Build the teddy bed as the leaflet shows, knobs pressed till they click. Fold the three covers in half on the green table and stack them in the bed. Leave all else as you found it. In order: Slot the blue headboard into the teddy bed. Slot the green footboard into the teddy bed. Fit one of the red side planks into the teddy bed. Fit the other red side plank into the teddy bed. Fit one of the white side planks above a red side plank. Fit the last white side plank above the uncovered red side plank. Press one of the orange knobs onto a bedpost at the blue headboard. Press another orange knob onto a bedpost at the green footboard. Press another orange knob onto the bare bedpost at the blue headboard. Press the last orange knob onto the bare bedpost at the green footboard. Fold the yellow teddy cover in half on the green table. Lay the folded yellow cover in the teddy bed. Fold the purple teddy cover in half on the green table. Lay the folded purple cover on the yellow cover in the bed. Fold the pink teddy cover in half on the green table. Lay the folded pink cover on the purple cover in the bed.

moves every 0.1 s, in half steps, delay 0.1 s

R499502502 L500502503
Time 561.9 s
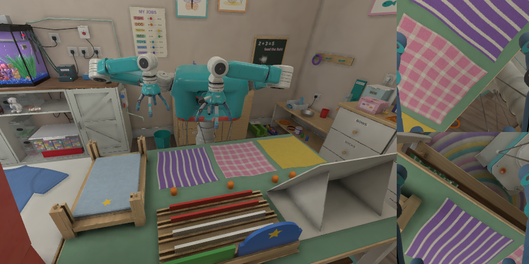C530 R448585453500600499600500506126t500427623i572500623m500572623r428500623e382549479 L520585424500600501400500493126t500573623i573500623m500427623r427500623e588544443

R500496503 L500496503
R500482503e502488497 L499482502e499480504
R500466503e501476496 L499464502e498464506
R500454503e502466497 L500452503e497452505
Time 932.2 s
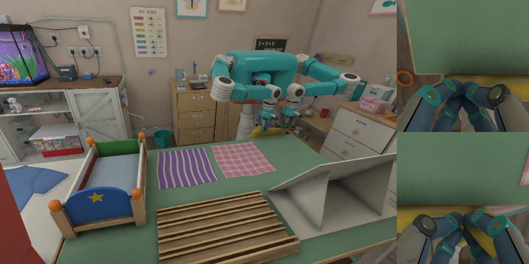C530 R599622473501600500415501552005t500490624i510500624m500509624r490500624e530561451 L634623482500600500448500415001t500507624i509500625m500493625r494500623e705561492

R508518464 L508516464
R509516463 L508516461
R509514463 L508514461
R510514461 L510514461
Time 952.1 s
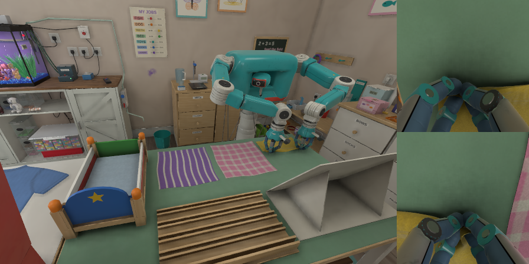C530 R599633438500600500416500555005t500493625i507500627m500511625r490500626e530564452 L642635446500600500445500416000t500504625i510500625m500491626r488500625e697565490

R502504501 L497504500t500488494
hold
hold
R502504501 L497506500
hold
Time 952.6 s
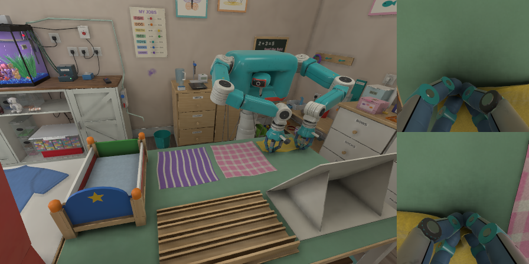C530 R600633438500600500416500555005t500493625i507500627m500511625r490500625e530564452 L642635446500600500445500416000t500504625i510500625m500491626r488500625e697565490

R503504502
hold
L497506500
R502504501
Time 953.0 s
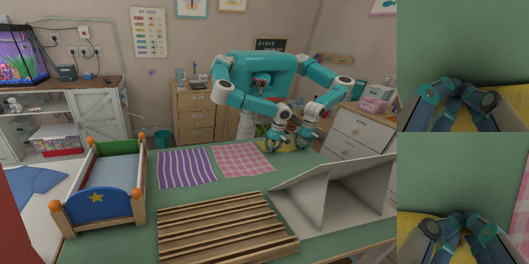C530 R600633438500600500416500555005t500493625i507500627m500511625r490500625e530564452 L642635446500600500445500416000t500504625i510500625m500491626r488500625e697565489

hold
L499506502
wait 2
Rt500517490i475500484m500477486r525500485 Lt500483490i476500486m500525485r523500486
Rt500524484i465500473m500468476r534500475 Lt500476483i467500475m500535474r532500476
R502500501t500526481i462500469m500465472r536500471 L499502502t500474480i464500471m500538470r535500472
R502496501r536500471 L499498502
R500490503i463500469 L500492500
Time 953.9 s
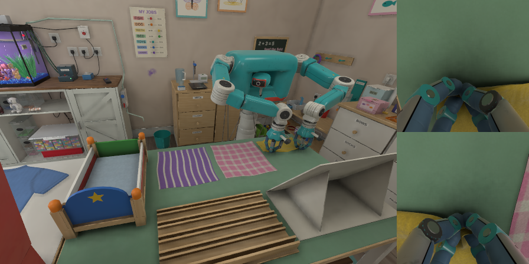C530 R600633438500600500416500555003t500494625i506500627m500510625r490500625e530564452 L641635446500600500445500416000t500504625i510500625m500491626r488500625e697565489

R500486503 L500486500
R500484500 L500482503
R500482500 L500480503
R499480502 L499480502
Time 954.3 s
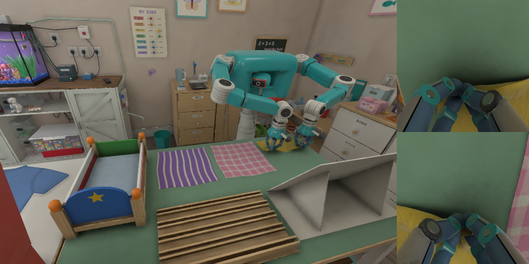C530 R600630438500600500416500555003t500494624i506500627m500510624r491500625e530563451 L641632446500600500445500416000t500504625i510500625m500492626r488500625e697563489

R499480502 L499482502
R499484502 L499484502
R502488501 L500488500
R502494501 L500494500
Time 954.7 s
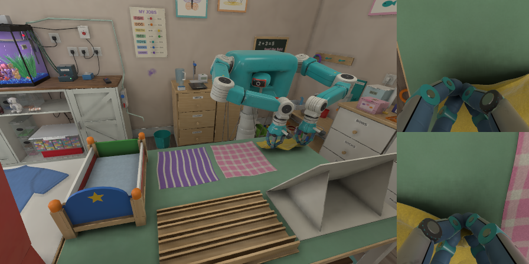C530 R600626438500600500416500555003t500494624i506500627m500510624r491500625e529560451 L641628446500600500445500416000t500504625i510500625m500492626r488500625e698561489

L500498503
hold
hold
hold
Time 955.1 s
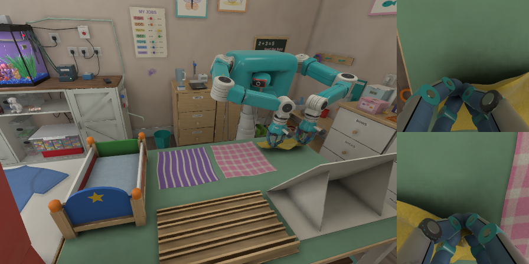C530 R600625438500600500416500555003t500494624i506500627m500510624r491500625e529560451 L641626446500600500445500416000t500504625i510500625m500492626r488500625e698561489

hold
L499502502
hold
R499500502
L499502502
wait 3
R499494502 L500492503
R499484502 L500482503
R499470504 L500470503
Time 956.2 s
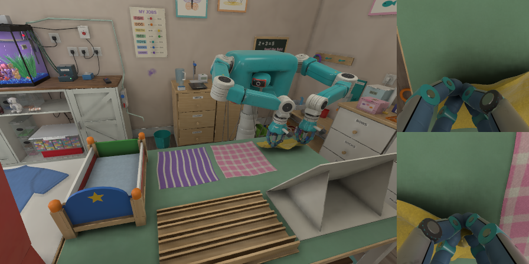C530 R600624438500600500416500555003t500494624i506500627m500510624r491500625e529559451 L641625446500600500445500416000t500504625i510500625m500492626r488500625e698560489

R499462504 L501462506
R498454503 L503454507
R497450505 L504450508
R499450504 L504448505
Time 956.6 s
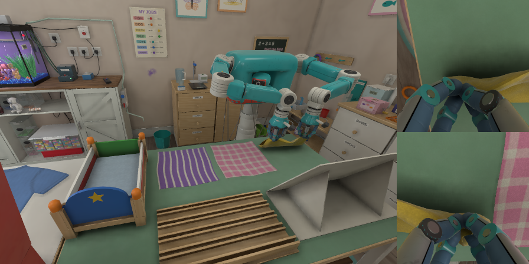C530 R600615439500600500416500555003t500494624i506500627m500510624r491500625e528555450 L642616447500600500445500416000t500504625i510500625m500492626r488500625e700556489

R499454504 L504452505
R500454503 L502456504500502500500
R500458503500502500500 L502458504
R503462502501510498500 L503462502501510498500
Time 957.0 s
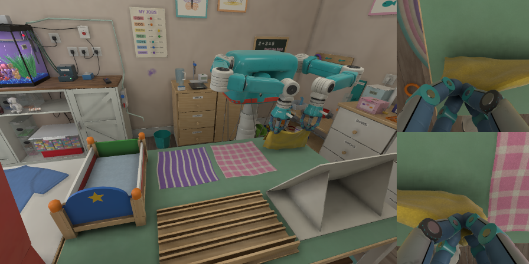C530 R600604440500600500417500555003t500494624i506500627m500510624r491500625e528549450 L643606448500600500445500417000t500504625i510500625m500492626r488500625e702550489

R505466503501520498500 L506464502501520498500
R505466503501524498500 L507466497500524497500
R508466506500524497500 L510466497501524496500
R509466509501524496500e504474501 L510466497501524496500
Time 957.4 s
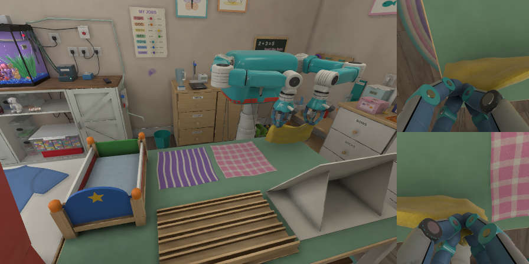C530 R601596440502600500425501567003t500494624i506500626m500510624r491500625e528545450 L644597447502600500433501426000t500504625i510500625m500492626r488500625e702545489

R510466510501524496500 L513466495501524496500
R512468511500524497500 L515468493501524496500
R515470513501524498500 L517470493501524496500
R518468515501524496500 L520468489500524497500
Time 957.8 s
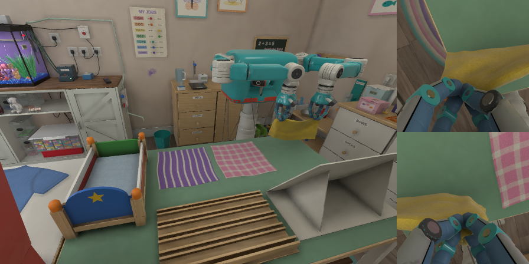C530 R604589442504600500439503579003t500494624i506500626m500510624r490500625e528540450 L647590446505600500421504439000t500503625i509500625m500491626r488500625e702540489

R518470515501524496500 L520468489500524497500
R520470517500524497500 L521470488501524496500
R525470517500524497500 L522470486501524496500
R528472520501524496500 L523472485500524497500
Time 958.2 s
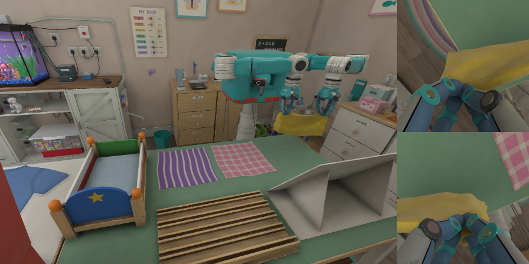C530 R608581445507600499455504589002t500494624i506500626m500510624r490500625e531537450 L652583443508600499411507455000t500503625i509500625m500491626r488500625e703536490

R529472521502524497500 L523474485500524497500
R531474522502524497500 L524474483501524496500
R534476524501524496500 L525476481501524496500
R537478524500524497500 L525476481501524496500
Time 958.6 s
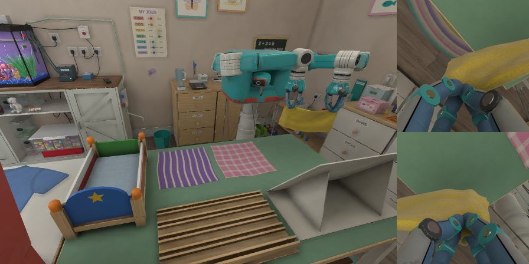C530 R615575450509600499472504596002t500494624i506500626m500510624r490500625e537533451 L657577439510600498404509472000t500503625i509500625m500491626r488500625e703532491

R542478524500524497500 L525478481501524496500
R544480524501526496500 L524478480501524496500
R547480523501524496500 L524480480501524496500
R552482524501524496500 L522482479500524497500
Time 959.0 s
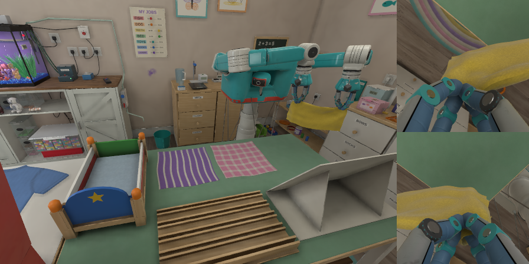C530 R624570454512599497490504599002t500495624i506500626m500510625r490500625e545529452 L663571434512599497401512490000t500503624i509500625m500491626r488500625e702529491

R556484525501524496500 L523484477500524497500
R557486523500524497500 L522486479501524496500
R558488522500524497500 L519488479501524496500
R557490520501522496500 L517490483500522497500
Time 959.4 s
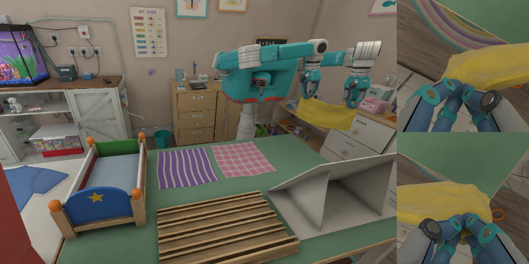C530 R637567459513599495509504600002t500495624i506500626m500510625r490500625e556526454 L668568429514599495401514508000t500503624i509500625m500491626r488500625e701527491

R550492516501518496500 L515492486500518497500
R538496512500514497500 L511494491500514497500
R527498510498510499500 L506496495500510497500
R514498505500506500500 L504498498500506500500
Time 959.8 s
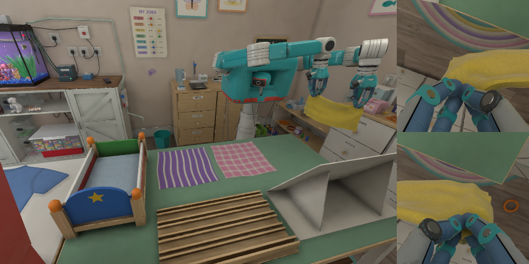C530 R647565462515599493521503598002t500495624i506500626m500510625r490500625e566524458 L671566426515599494403516521000t500503624i509500625m500491626r488500625e700527490

R505500503
L499502502
hold
hold
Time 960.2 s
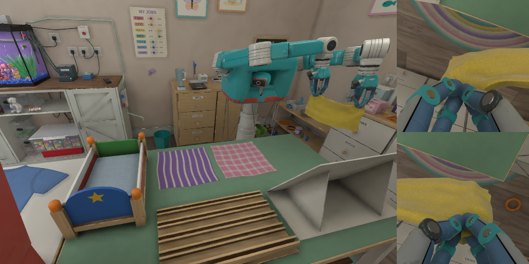C530 R648565462514599493523503597002t500495624i506500626m500510625r490500625e568523459 L672566425515599493404516522000t500503624i509500625m500491626r488500625e699526490

hold
hold
hold
hold
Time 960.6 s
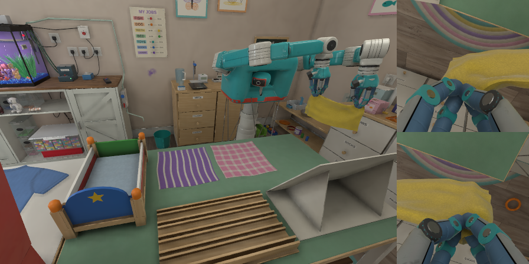C530 R648565462514599493523503597002t500495624i506500626m500510625r490500625e568524459 L671566425515599493404516522000t500503624i509500625m500491626r488500625e699526490

hold
hold
hold
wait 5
B495500500
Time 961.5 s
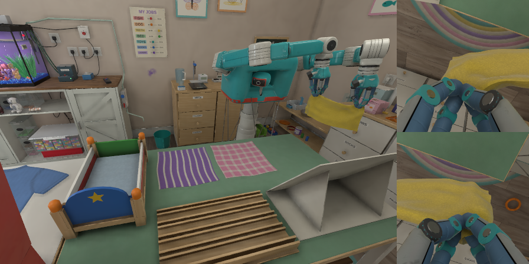C530 R648565462514599493523503597002t500495624i506500626m500510625r490500625e568524459 L671566425515599493404516522000t500503624i509500625m500491626r488500625e699526490

B482500500
B469500500
R496496512 B464500500
B470500500
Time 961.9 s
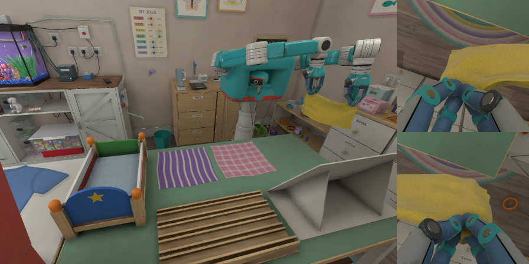C530 R646565472514599493523503597002t500495624i506500626m500510625r490500625e567524467 L669566435515599493404516522000t500503624i509500625m500491626r488500625e698526498

B484500500
B495500497
B499500492
B500500484
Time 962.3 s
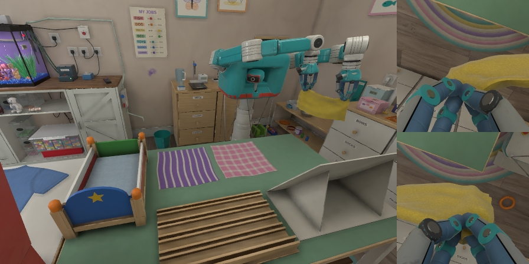C530 R645564480514599492523504597002t500495624i506500626m500510625r490500625e564524474 L668565443514599493404516522000t500503624i509500625m500491626r488500625e694527505

B500500473
R500496514 L499494512 B500499466
B500497467
B500496464
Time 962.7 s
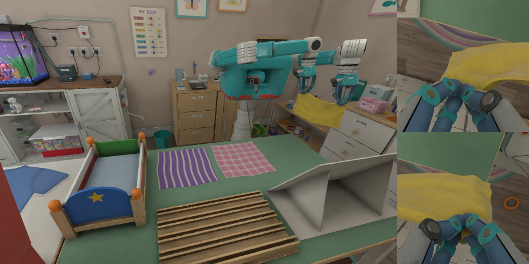C530 R637565474514599492531503595002t500495624i506500626m500510625r490500625e558524477 L658566435514599492406516530000t500503624i509500625m500491626r488500625e692527499

L497506493 B500494454
L494512484 B500494444
R494506491 L494506491 B499493437
B499490436
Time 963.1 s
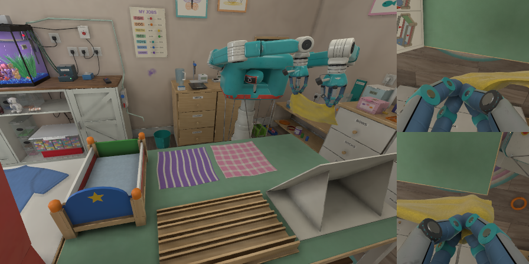C530 R625565468512599491544503590002t500495624i506500626m500510625r490500625e549524483 L639567427513599491411516543000t500503624i509500625m500491626r488500625e683527487

B501487435
L498504499 B501485430
B502483426
R499500502 B503481423
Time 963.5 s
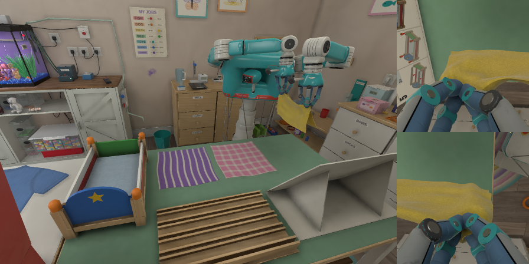C530 R606565466510599488561503579002t500495624i506500626m500510625r490500625e534524494 L612566422511599488422516560000t500503624i509500625m500491626r488500625e667526473

B504478427
B504475428
B504472426
B504469428
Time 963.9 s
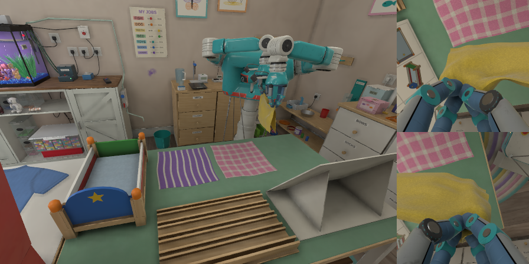C530 R581565467507599486579503561002t500495624i506500626m500510625r490500625e519524512 L576566423507599486440516578000t500503624i509500625m500491626r488500625e642526457

B505465434
B505462440
B505459440
B504455443
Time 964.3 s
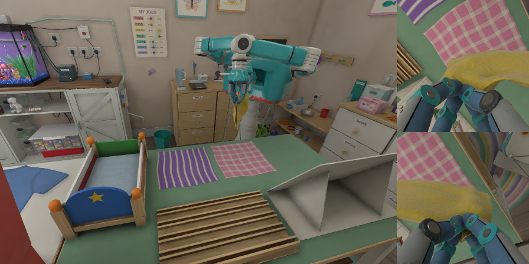C530 R556565472503599484593503538001t500495623i506500626m500510625r490500625e509524533 L540566432503599484462516591000t500503624i509500625m500491626r488500625e613526447

B504452445
B503449448
L500502500 B503446451
B502443453
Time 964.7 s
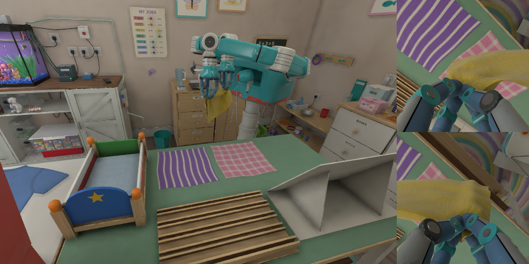C530 R536565481499599484599503516001t500496623i506500626m500510625r490500625e504523552 L511566446499599484484516597000t500502624i509500625m500491626r488500625e585526444

B502440458
B502437462
B501434468
B500432472
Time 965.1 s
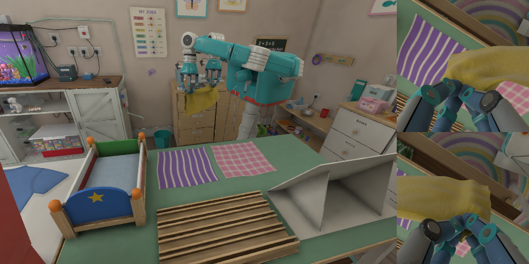C530 R521565492496599484600503497001t500496623i506500626m500510625r490500625e502523567 L489566462496599484503516599000t500502624i509500625m500491626r488500625e561526446

B500430479
B499428484
B498426490
R503502500 B498424497
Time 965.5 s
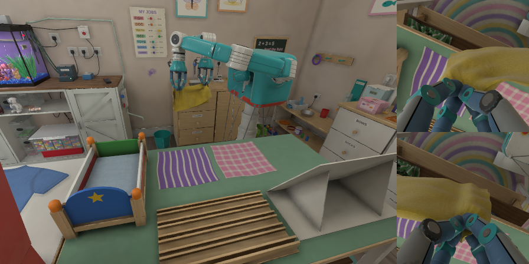C530 R511565500494599485599503484001t500496623i506500626m500510625r490500625e503523578 L476566474494599485515516598000t500502624i509500625m500491626r488500624e544526450

R503502500 L504502498t500476482 B497423504
B496422510
hold
B495424487
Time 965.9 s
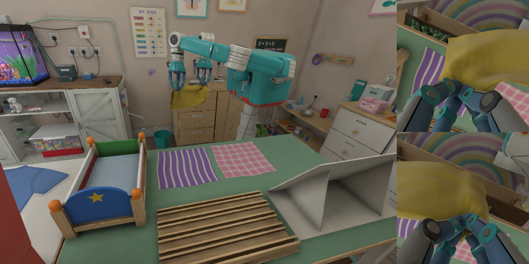C530 R512565498495599485599503487002t500495624i506500626m500510625r490500625e501524578 L477566470495599485513516598000t500502624i509500625m500491626r488500624e543526450

L498502506 B501425476
B511425497
B517427518
R512500489 L509498487 B522427523
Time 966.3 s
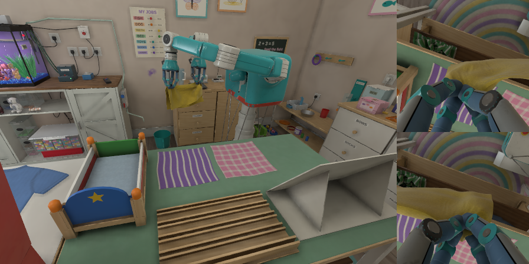C530 R502565504494599485598503479002t500495624i506500626m500510625r490500625e499524584 L465567480494599485521516597000t500502624i509500625m500491626r488500624e533527453

B527428524
L498502506 B534428524
B539429524
B545430524
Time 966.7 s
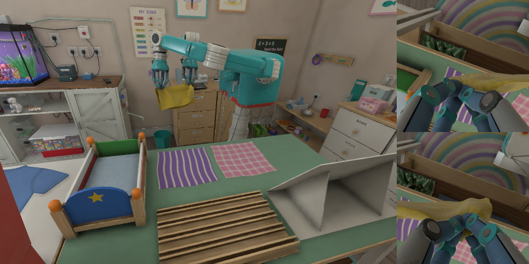C530 R489565500494599485598503479002t500495624i506500626m500510625r490500625e486523580 L452566476494599485520516597000t500502624i509500625m500491626r488500624e520526449

B550431524
B555432524
B558433524
B561435524
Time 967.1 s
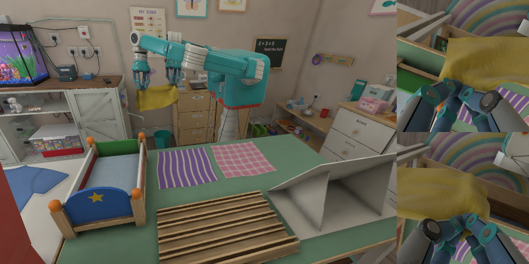C530 R466565494494599485598503479002t500495624i506500626m500510625r490500625e464523574 L429566469494599485520516597000t500502624i509500625m500491626r488500624e498526443

B565436524
B568437524
B568439524
L503500500 B570440524
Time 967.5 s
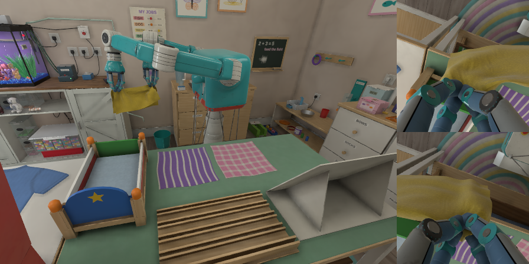C530 R437565486494599486598503479002t500495624i506500626m500510625r490500625e436523567 L400566462494599485520516597000t500502624i509500625m500491626r488500624e470526436

R504500501 B571441524
B571443524
B570444524
B569445524
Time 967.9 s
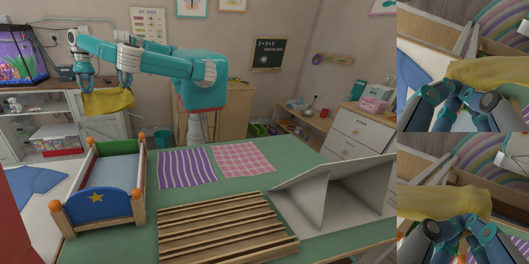C530 R406565478494599486598503479002t500495624i506500626m500510625r490500625e406523558 L369566454494599485520516597000t500502624i509500625m500491626r488500624e439526428

B568447524
B566448524
B563449524
B559450524
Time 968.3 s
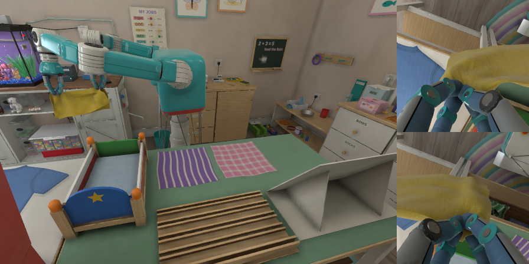C530 R377565470494599486598503479002t500495624i506500626m500510625r490500625e376523551 L340566446494599485520516597000t500502624i509500625m500491626r488500624e410526420

B556451525
B553452525
B547453525
L526496498 B543454525
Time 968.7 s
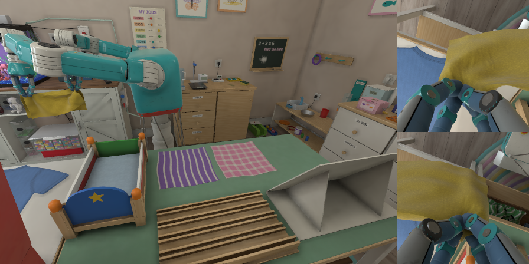C530 R353565464494599485598503479002t500495624i506500626m500510625r490500625e353521543 L316566439494599485519516597000t500502624i509500625m500491626r488500624e388525408

B538454525
B532455525
L508500489 B527455525
B520456526
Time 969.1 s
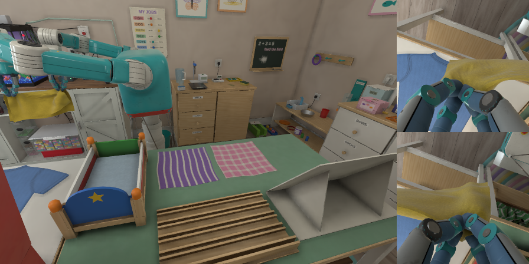C530 R339564461493599485598504479002t500495624i506500626m500510625r490500625e336522538 L302565437493599485521517596000t500502624i509500625m500491626r488500624e370525404

B514456526
B509456526
R508498496 L510498497
hold
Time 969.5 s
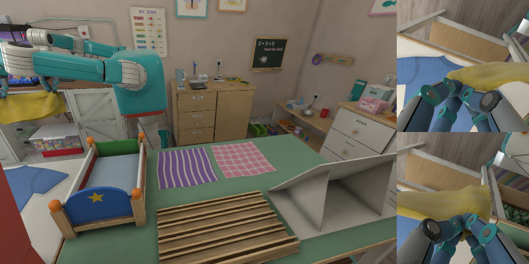C530 R331565458494599485598503480002t500495624i506500626m500510625r490500625e329523535 L295566433494599485520516597000t500502624i509500625m500491626r488500624e362526403

L505500493
hold
hold
hold
